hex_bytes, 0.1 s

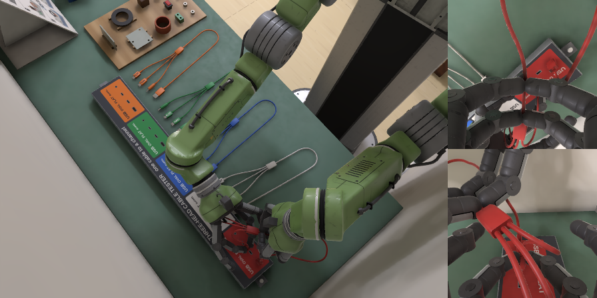R 110 898 117, 58 34 -74, -79 -1 -62, 88, tips 18 -46 147, 18 58 147, -18 9 146, -18 -9 146. L 150 856 135, -17 98 3, -15 0 -99, 0, tips 19 8 131, 18 -5 131, -18 -6 132, -18 8 132. Base. Camera 980, 6 93 36, 100 -6 0

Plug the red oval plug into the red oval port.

7FB7F580E8008008004DB8008008008008008008008008008008008007FD80080780480681FFFF800800800800800800800800800800800800800800800
